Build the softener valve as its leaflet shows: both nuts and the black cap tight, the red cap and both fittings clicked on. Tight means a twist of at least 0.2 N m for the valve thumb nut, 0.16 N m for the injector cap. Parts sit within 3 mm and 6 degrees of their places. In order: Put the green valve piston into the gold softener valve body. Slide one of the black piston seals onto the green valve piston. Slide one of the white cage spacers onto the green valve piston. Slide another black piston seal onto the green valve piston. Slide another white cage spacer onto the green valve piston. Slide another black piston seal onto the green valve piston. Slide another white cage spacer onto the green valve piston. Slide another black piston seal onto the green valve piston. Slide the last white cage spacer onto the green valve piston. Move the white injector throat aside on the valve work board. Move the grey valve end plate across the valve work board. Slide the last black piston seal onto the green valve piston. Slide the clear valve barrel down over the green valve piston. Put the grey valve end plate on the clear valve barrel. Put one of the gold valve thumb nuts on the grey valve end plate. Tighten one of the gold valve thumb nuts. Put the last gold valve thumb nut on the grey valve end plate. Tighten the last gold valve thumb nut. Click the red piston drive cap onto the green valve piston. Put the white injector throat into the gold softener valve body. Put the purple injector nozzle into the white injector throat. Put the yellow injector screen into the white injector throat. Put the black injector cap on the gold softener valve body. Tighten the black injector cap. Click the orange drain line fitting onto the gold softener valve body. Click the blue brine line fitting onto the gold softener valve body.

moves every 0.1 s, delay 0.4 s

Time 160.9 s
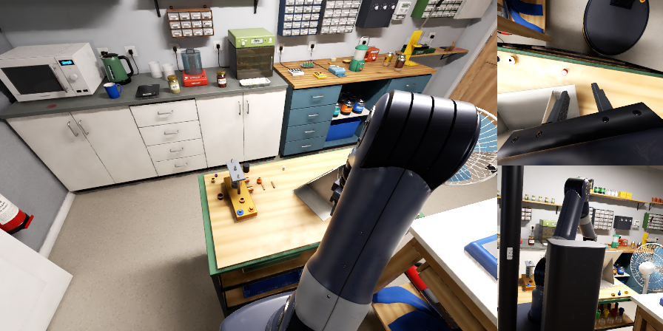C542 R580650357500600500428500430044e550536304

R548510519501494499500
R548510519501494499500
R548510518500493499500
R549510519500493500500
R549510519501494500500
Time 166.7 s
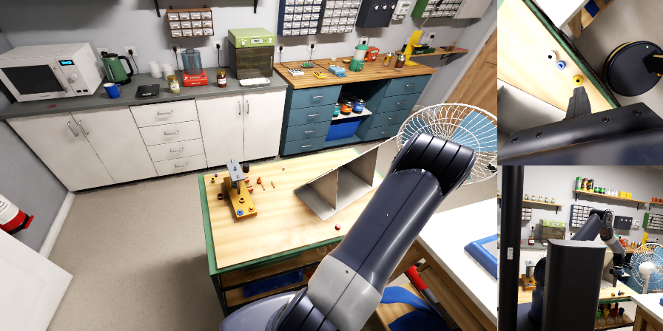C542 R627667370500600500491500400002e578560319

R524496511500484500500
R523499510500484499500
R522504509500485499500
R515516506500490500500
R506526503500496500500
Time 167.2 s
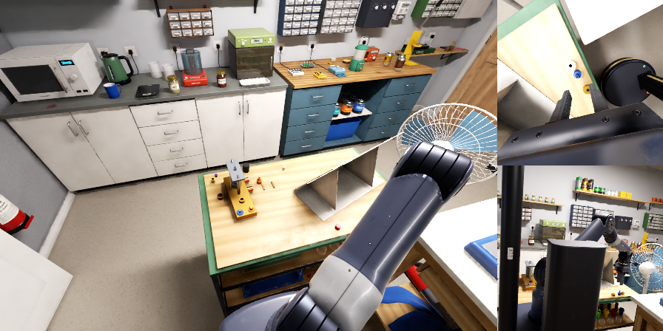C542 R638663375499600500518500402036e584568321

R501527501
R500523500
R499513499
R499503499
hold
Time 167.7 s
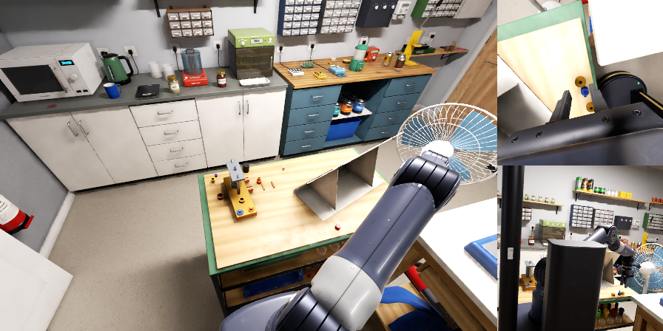C542 R645673378500600499533500406036e589580325

hold
R499508499
R499516499501500500500
R498518499
R499513499
R499507500
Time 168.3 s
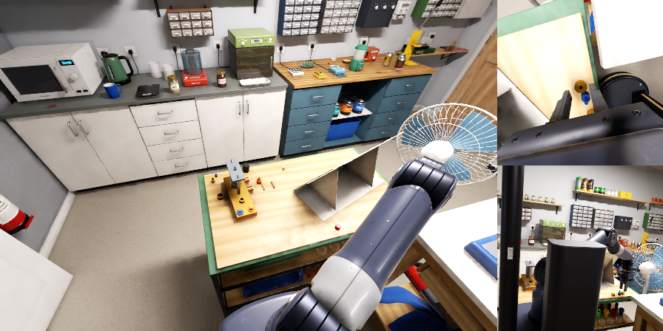C542 R645677378500600500533500406036e590582325

hold
hold
R499499499500500500464
hold
hold
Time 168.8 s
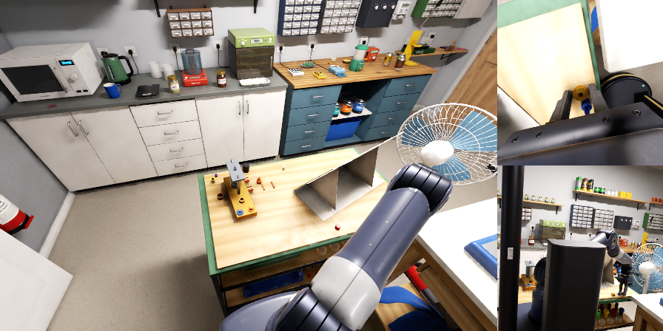C542 R645684378500600500533500406036e591586326

hold
hold
hold
R499483499
R499466499
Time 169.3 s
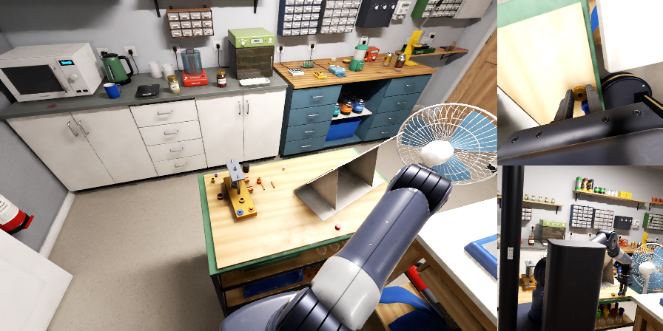C542 R645684378500600500533500406025e591586326

R497455498
R492453496500498500500
R478462490500495500500
R463475483500492500500
R455486480500491500500
R453491480499490500500
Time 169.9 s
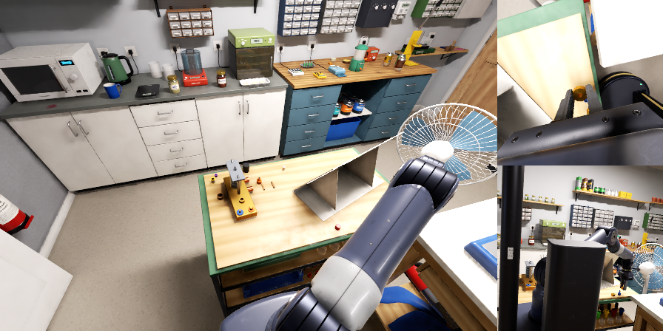C542 R644670378500600501533501406025e587575323

R452493479499490500500
R453493479500490500500
R453493479500490501500
R452494479500490501500
R453494479500490501500
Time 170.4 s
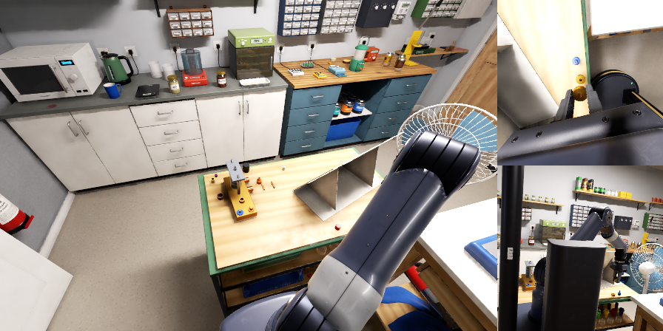C542 R623659368501600500548500412025e573553315

R453493479500490500500
R453493479500490500500
R453494480499490501500
R453494480499490501500
R453493483500490500500
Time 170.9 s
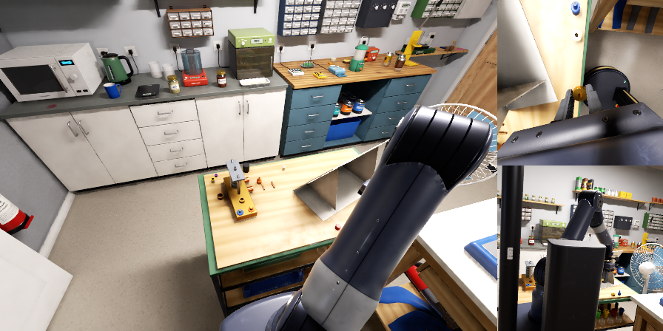C542 R597656356500600501564500423025e557539305

R451493490500489500500
R450493497500488501500
R451493505500488501500
R452493513500489501500
R453493520500489501500
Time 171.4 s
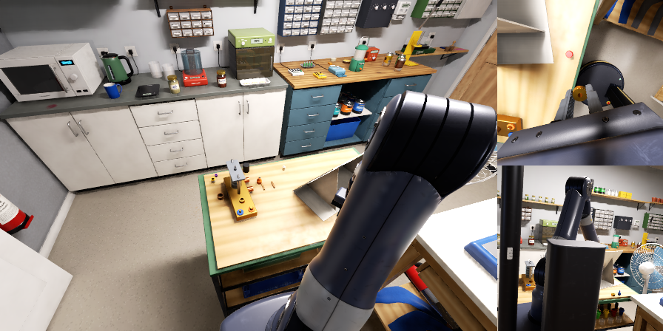C542 R572652346501600501578500437025e542530295

R456493525500489501500
R458493529500489501500
R459493532500489501500
R461494533500490501500
R460494534500490501500
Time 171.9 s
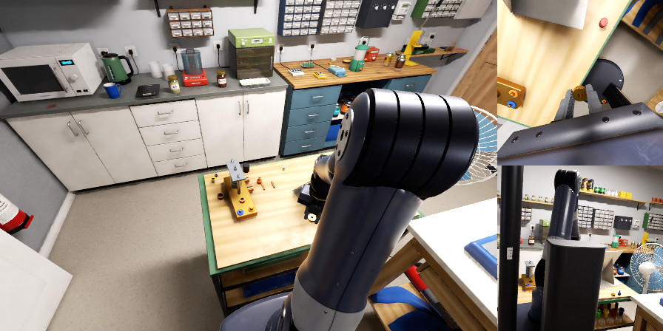C542 R545649351501600500590500456025e533529294

R461494534500490500500
R462494534501490500500
R461494534501490501500
R461494533500490501500
R462493533500490501500
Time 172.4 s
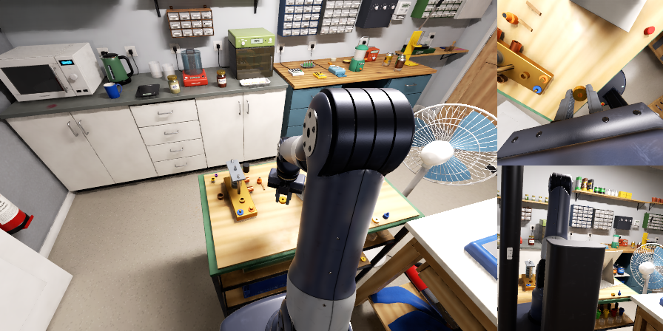C542 R522645368500600500597500475025e526533304

R462493533500490500500
R462494531500490500500
R464496530501491501500
R475505522501493501500
R485513513
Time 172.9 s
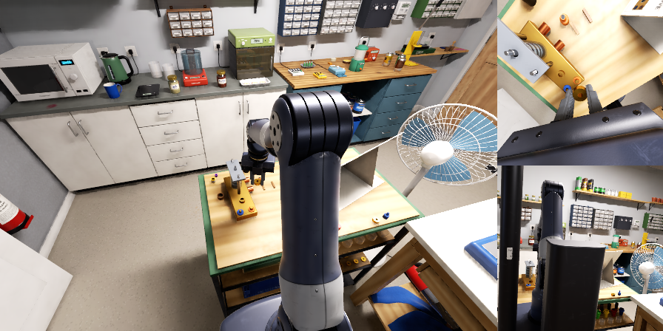C542 R500642386500600500600500494025e516540317

R494510505500498500500
hold
hold
hold
hold
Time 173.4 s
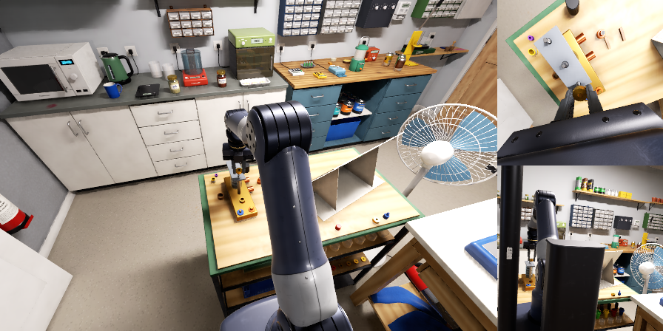C542 R485645398500600500600500507025e510549325

hold
R502499499
hold
R502499499
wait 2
R500506500
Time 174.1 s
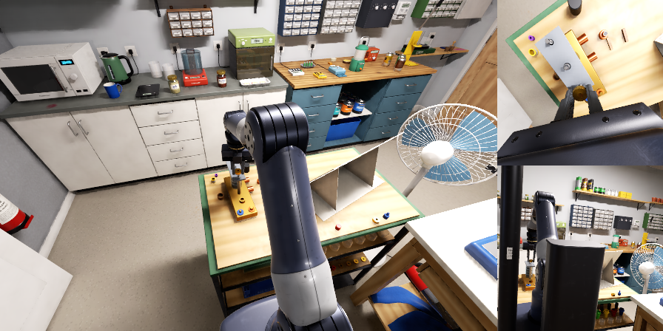C542 R485645398500600500600500508025e510548325

R500511500
R500509499
hold
hold
hold
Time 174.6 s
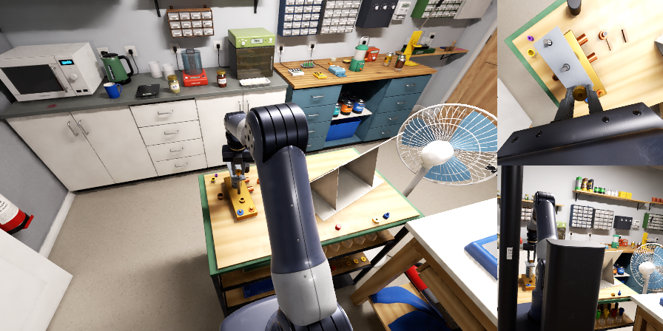C542 R485647398500600500600500508025e509549326

R501502499
R501506499
hold
hold
R501501500501506500500
R501501499501514500500
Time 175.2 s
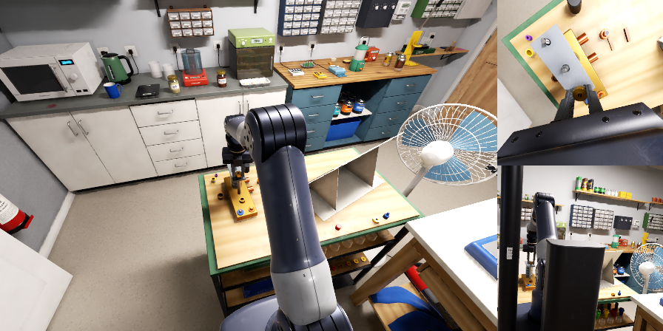C542 R485649398500600500600500508025e509550327

R501501499500530500500
R501501499500546500500
R501501499500553500500
R501501499500553500500
R501501499500554500500
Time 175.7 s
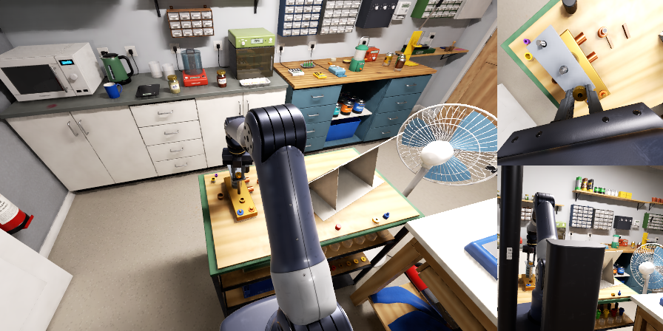C542 R485650398500600500600500492024e509550327

R501501499500554500500
R501501499500554500500
R501501499500554500500
R501501499500555500500
R501501499500555500500
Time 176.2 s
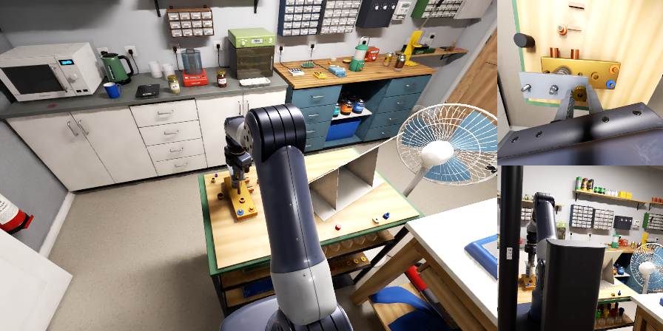C542 R485650398500600501548501412024e509550327

R501501499500553500500
R501501499500555500500
R501501499500555500500
R501501499500554500500
R501501499500555500500
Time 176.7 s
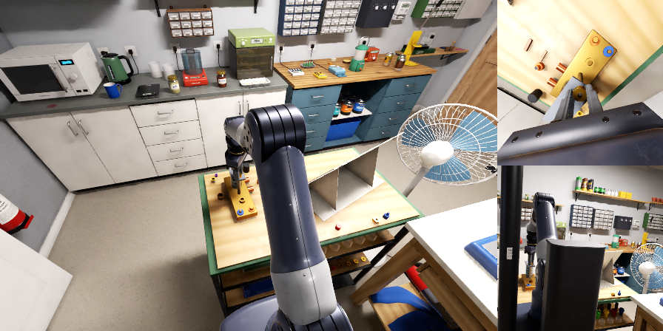C542 R485650398500600500450500413024e509550327

R501501499499554500500
R501501499499555500500
R501501499500555500500
R501501499500554500500
R501501499500554500500
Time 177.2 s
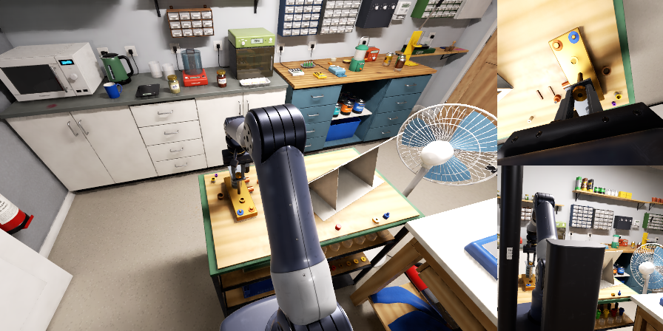C542 R485650398500600500400500497024e509550327

R501501499500554500500
R501501499500554500500
R501500499500555500500
R501500499500555500500
R501500499500554500500
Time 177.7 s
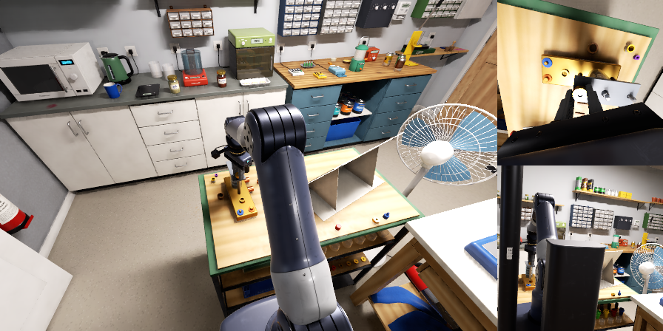C542 R485650398500600500446500584024e509550327

R501500499500554500500
R501500499499554500500
R501500499499549500500
R501500499500530500500
hold
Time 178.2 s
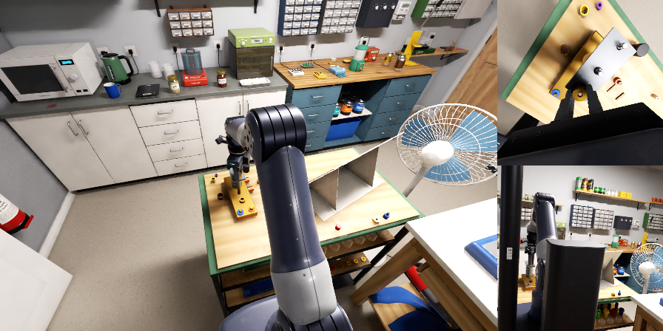C542 R485650398499600500545500589024e509550327

hold
R501500499500500500500
hold
R501500499500500500514
R501500499500500500508
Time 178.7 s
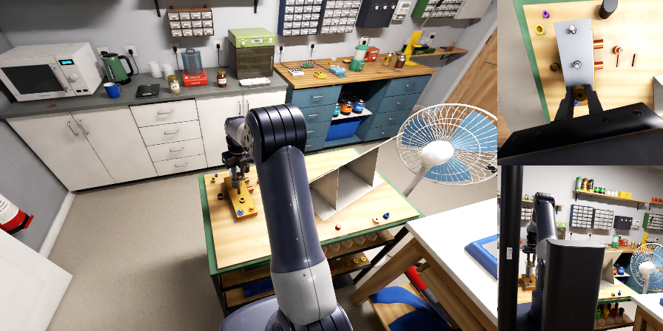C542 R485650398499600500586500550024e509550327

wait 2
R501499500500499500500
R501500500500492500500
R501500499500482500500
R500499499500466500500
R500499499500453500500
